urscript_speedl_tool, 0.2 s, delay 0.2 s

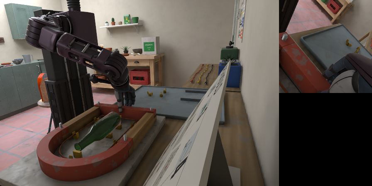R -81 253 649, -4 100 0, 19 1 98, 22, tips 15 24 107, 19 61 109, 2 57 109, -11 54 105, -24 70 92. Base. Camera 321, -2 29 96, 100 6 0

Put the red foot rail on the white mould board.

speedl(in_tool([0.000, 0.000, 0.000, 0.00, 0.00, 0.00]), a=5)
rq_move(231)
set_thumb([0.000, 0.000, 0.000])
set_index([0.000, 0.000, 0.000])
set_middle([0.000, 0.000, 0.000])
set_ring([0.000, 0.000, 0.000])
set_little([0.000, 0.000, 0.000])
set_base([0.000, 0.000, 0.00])
